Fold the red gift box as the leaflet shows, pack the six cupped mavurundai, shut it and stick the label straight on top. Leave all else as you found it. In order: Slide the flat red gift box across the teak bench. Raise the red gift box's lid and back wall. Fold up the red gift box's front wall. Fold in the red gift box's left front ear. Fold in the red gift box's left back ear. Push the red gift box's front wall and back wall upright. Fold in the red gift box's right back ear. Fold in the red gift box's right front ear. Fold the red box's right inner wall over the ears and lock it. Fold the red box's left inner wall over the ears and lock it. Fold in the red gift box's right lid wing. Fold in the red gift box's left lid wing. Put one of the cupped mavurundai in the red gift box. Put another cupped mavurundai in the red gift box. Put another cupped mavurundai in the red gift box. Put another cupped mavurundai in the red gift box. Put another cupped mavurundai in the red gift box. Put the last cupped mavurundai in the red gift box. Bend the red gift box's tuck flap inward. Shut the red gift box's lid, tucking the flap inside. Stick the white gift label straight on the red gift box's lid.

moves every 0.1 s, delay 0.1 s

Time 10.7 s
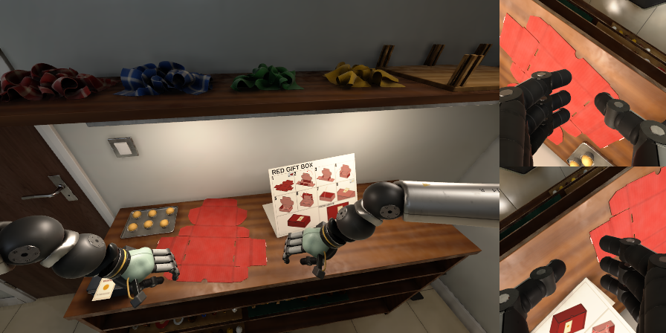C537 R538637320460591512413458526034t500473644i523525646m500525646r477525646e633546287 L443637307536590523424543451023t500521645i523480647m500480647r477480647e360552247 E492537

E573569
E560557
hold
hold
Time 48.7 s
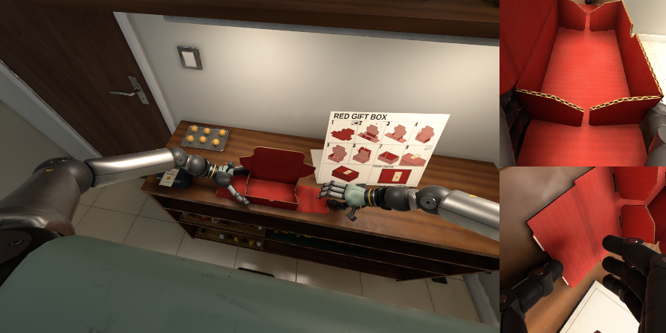C555 R576663330439571535438429535041t500470645i523528647m500528646r477528646e643565247 L501666342589543486484501401116t500573645i523438649m500439647r477439647e395589304 E511555

R492471497504500508500t500501500
R489469498504500509500t500504500
R485471500505499509500t500506500
R481473501505499509500
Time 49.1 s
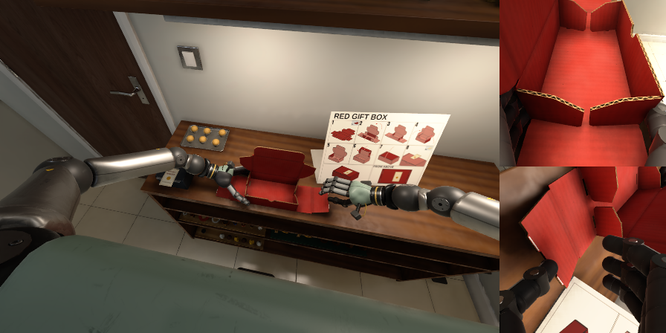C555 R574653330433564539444423531045t500465645i523528647m500528646r477528646e645562242 L501666342589543485483501401116t500573645i523438649m500439647r477439647e395588304 E511555

R478476501505500510500t500506499
R475480502505500510500t500506499
R473486503505500510500e497506508
R471494504505500510500
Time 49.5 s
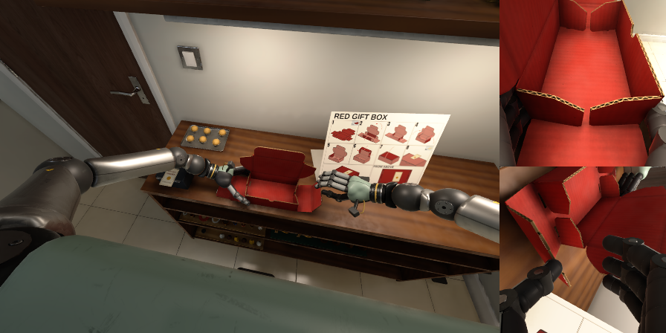C555 R565643331426552542455414525040t500470645i523528647m500528646r477528646e645562240 L501666342589543485483501401116t500573645i523438649m500439647r477439647e396589304 E511555

R469499505505500509500
R469500505504500506500
R470500505503500504500t500499500
R470503505
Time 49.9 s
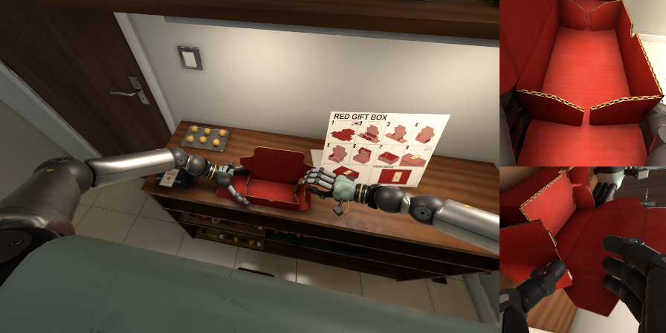C555 R551641333420539545466408519037t500473644i523528647m500528646r477528646e642569246 L501666342589543486484500401116t500573645i523438649m500439647r477439647e396589304 E511555

R471508504t500498500
R474513504499501498500t500497501
R481513502498501497500
R491506501t500496501
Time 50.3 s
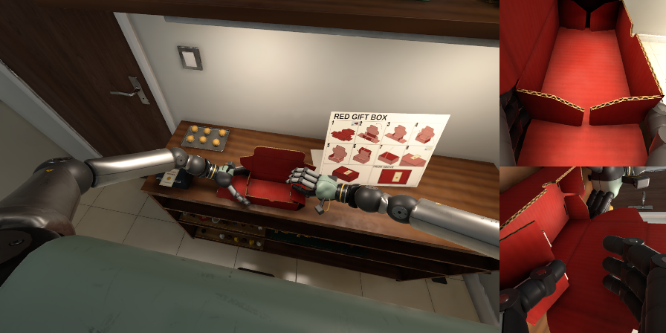C555 R540644335420539545466408519037t500473644i523528647m500528646r477528646e639574252 L502666342589543486484501401116t500573645i523438649m500439647r477439647e396589304 E511555

R510497497e503492499
R534486493500500499500t500496500
R550483491499500497500
R555490490497500494500
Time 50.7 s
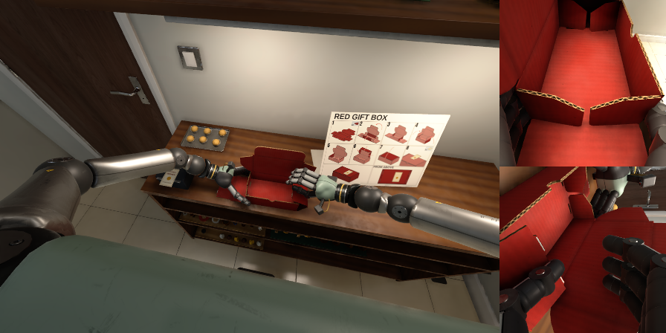C555 R545644334421541545464409520039t500471645i523528647m500528646r477528646e641571249 L502666342589543486484501401116t500573645i523438649m500439647r477439647e396589304 E511555

R555500490495499492500t500497501
R555509491495499492500
R548517491499499490500
R537523490507497488500t500500501
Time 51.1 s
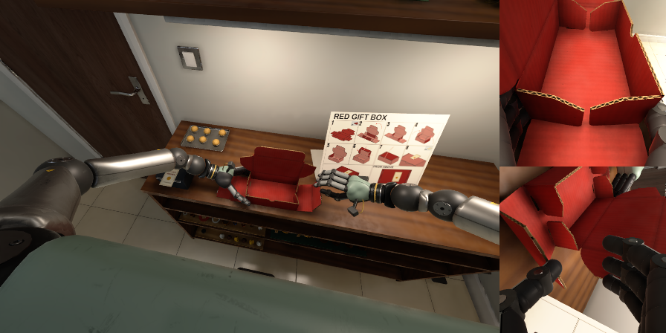C555 R569644330426552542455414525041t500469645i523528647m500528646r477528646e646562239 L502666342589543486484500401116t500573645i523438649m500439647r477439647e396589304 E511555

R523531491510495488500t500502499
R507541494509496489500t500502499e496512512
R497536498506497492500
R497518499503499495500
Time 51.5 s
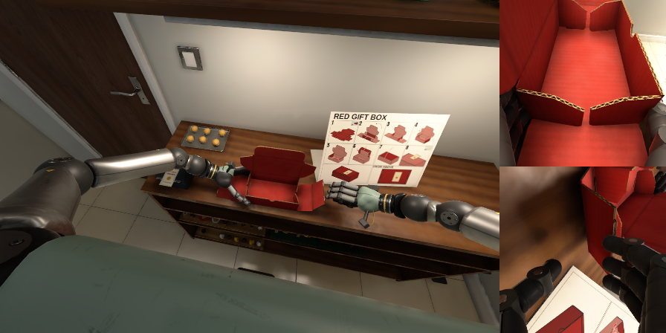C555 R580658327432559545440421513041t500469645i523528647m500528646r477528646e645564238 L502666342589543486484500401116t500573645i523438649m500439647r477439647e395589304 E511555

R499503499
hold
hold
hold
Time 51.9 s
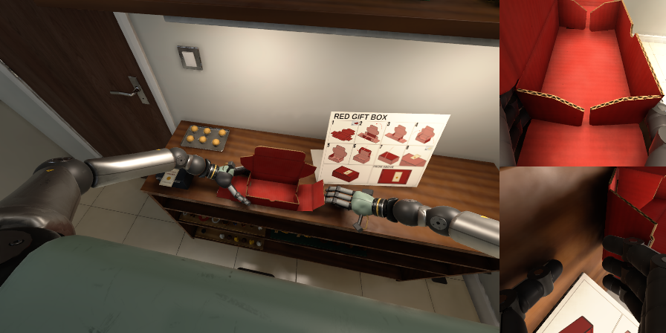C555 R579662327435560546437423510040t500470645i523528647m500528646r477528646e645565240 L502666342589543486484500401116t500573645i523438649m500439647r477439647e395589304 E511555

hold
R499499500
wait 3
R481499503500499502500 Lt500494502i500502500m500505501r500505501
R464499506499498504500 Lt500501500i500500501m500500501r500500501
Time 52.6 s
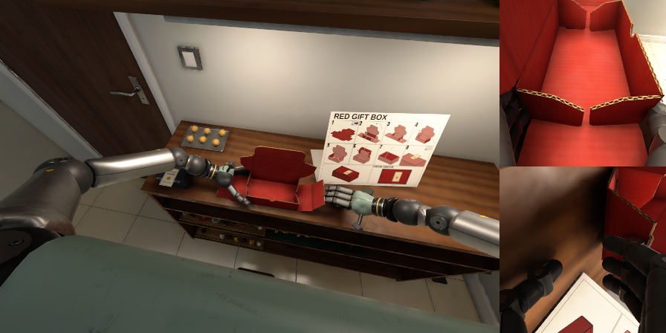C555 R579662328435560546437423510040t500470645i523528647m500528646r477528646e645565240 L502666342589543486484500401116t500573645i523438649m500439647r477439647e395589304 E511555

R460497507498496508500 Li500499500m500499500r500499500
R467494507498494510500
R472492505496492508500 Lt500500501i500499500m500499500r500499500
R475490505494491504500 Lt500500501i500499500m500499500r500498500
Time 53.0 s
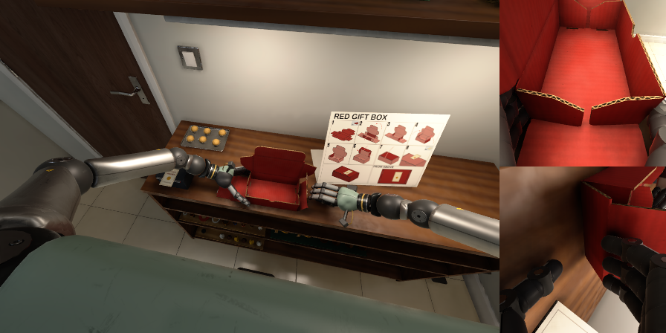C555 R564661330426554540445417509040t500470645i523527646m500528646r477528646e642570247 L502666342589543485484500401121t500576644i523437649m500437647r477438648e396589304 E511555

R476490505493491498500i500502500e492494527 Li500498500m500498500
R477492505493493492500e492489528 Lm500499500r500498500
R478494504494495486500i500505501 Li500499501r500498500
R478495504494496483500i500510503 Lt500496502i500501501
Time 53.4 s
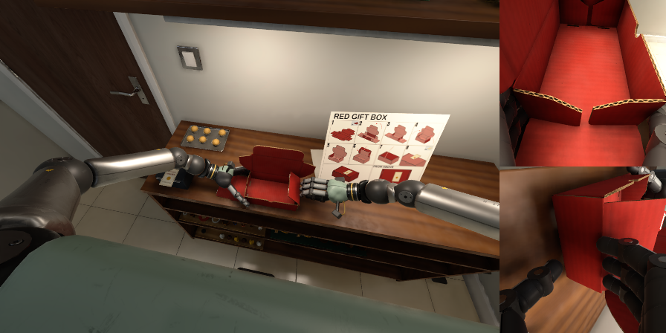C555 R554657332423558525442419510040t500470645i523521644m500528646r477528646e639568257 L501666342589543485484500401126t500579644i523433648m500435647r477436647e395589304 E511555

R484498503494497482500i500509503 Lt500495502
R490500501495499481500 Lt500494502i500505501
R493502500496500481500 Lt500494502i500505502m500501500
R494502500496499481500 Lt500495502i500505502
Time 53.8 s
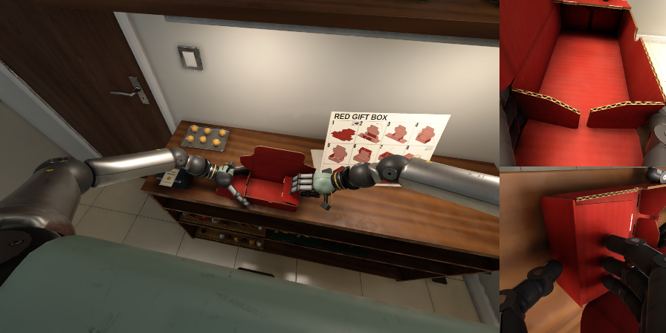C555 R548657333440578516423438513040t500470645i523531647m500528646r477528646e634563269 L502666342589543485484500401125t500578644i523432648m500435647r477434647e396589304 E511555

R495503500496499481500i500498499e476487535 Li500505502
R495503500496500481500i500497499 Lt500496502i500506502r500501501
R495503500497500481500i500497499m500500501 Li500507502r500502501
R496504500497500481500i500497500 Li500507502
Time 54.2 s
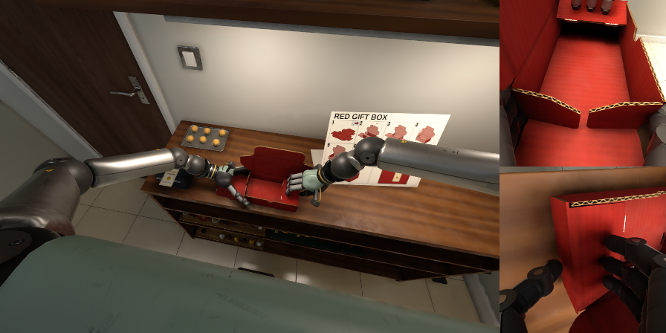C555 R546658333463592511409462515040t500470645i523530647m500528646r477528646e625558283 L502666342589543486484500401123t500576645i523432649m500435647r477434647e396589304 E511555

R496504501497500481500 Li500507502m500501501
R496503501497500482500 Li500507502
R498502500498500488500i500498500 Li500498499m500499499r500498499
Lt500493503m500502500r500501500
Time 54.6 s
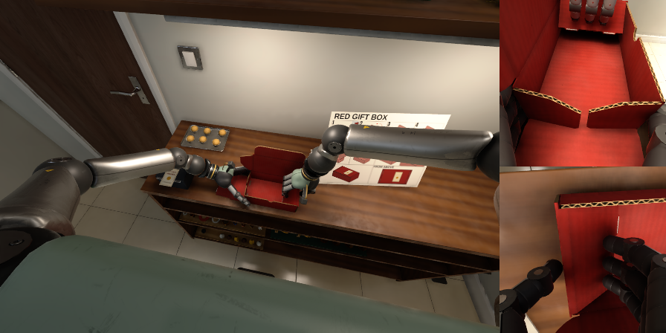C555 R544660333490599507402489516040t500470645i523528647m500528647r477528646e610555296 L502666342589543486484500401123t500576645i523434649m500435648r477435648e396589304 E511555

Lt500488504i500501500m500504500r500503500
Lt500487504i500505501m500507501r500505501
Rt500501500i500499500m500497499r500499500 Lt500490503m500506501
R500502496500502499500t500505500i500499500m500494499r500495500 Lt500494502i500502501m500505501r500504501
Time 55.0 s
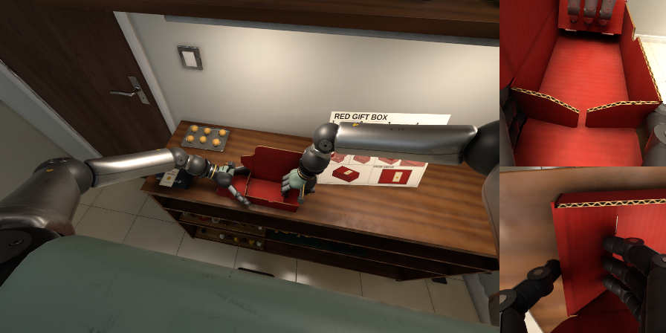C555 R544660334494600506402493516040t500470645i523528647m500528647r477528646e607555298 L502666342589543485484500401119t500572646i523432648m500435647r477434647e396589304 E511555

R499503494500504498500t500508500i500499500m500491500r500492500 Lt500497501i500500501m500504501r500503501
R501504494t500511500m500500501r500489500 Lt500499501i500499500m500503501r500502501
R502504496500501499500t500498500m500501500r500488500 Lt500499500m500502500r500501500
R503505498500501500500t500505498i500497499m500496498r500498499 Lt500499500m500501500
